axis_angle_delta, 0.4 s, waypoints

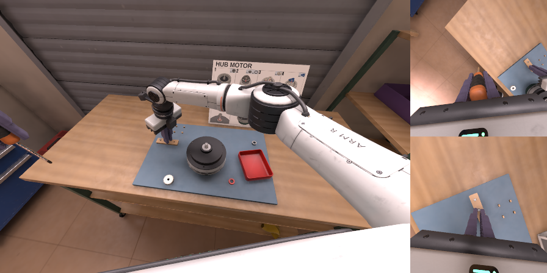R 557 97 42, 12 12 -98, 70 -72 0, 8. L 409 401 271, 0 0 -100, 64 -77 0, 29. Base. Head -8 49. Camera 147 -11 509, 65 -9 -75, -14 -99 0

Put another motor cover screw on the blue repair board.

right position: 0.0 0.0 -0.6; rotation: 0.81 0.54 -0.23 0.3; gripper: 0.8
left position: 0.0 0.0 0.0; rotation: 0.01 -0.24 0.97 0.4; gripper: 0.0
base: 0.0 0.0 0.0
